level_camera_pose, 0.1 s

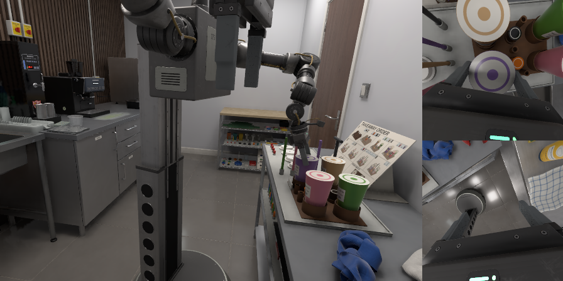R 40 3 320, 0 100 0, -40 0 -92, 110. L 421 318 915, 33 93 -18, -48 0 -88, 90. Base. Camera 463, 1 27 96, 100 -5 0
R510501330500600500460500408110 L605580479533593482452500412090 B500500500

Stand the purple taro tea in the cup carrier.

L605580479533593482452500412104
